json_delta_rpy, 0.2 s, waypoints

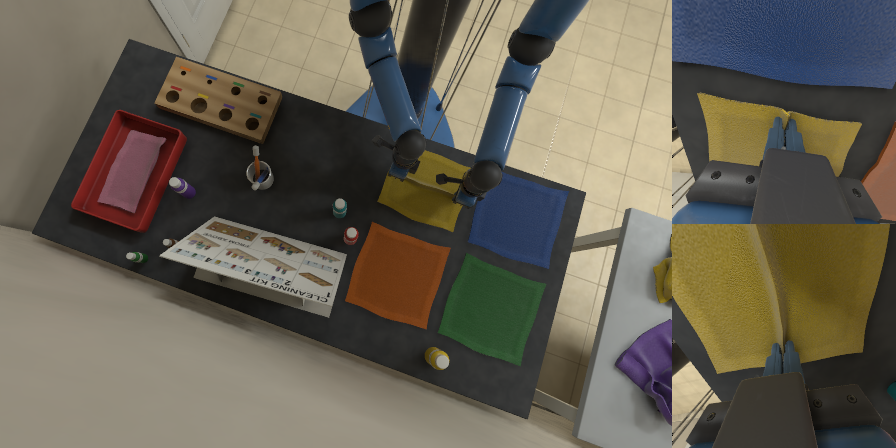R 387 5 16, 0 0 -100, 99 -15 0, 6. L 418 203 16, 0 0 -100, 99 -15 0, 7. Base. Camera 792 -83 1188, -17 -5 -98, -25 97 0

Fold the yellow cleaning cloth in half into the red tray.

{"right": {"position": {"x": 0.4, "y": -0.9, "z": -1.2}, "rotation": {"roll": -0.1, "pitch": 0.1, "yaw": 0.1}}, "left": {"position": {"x": 0.1, "y": 0.0, "z": -0.8}, "rotation": {"roll": -0.1, "pitch": 0.3, "yaw": 0.0}}}
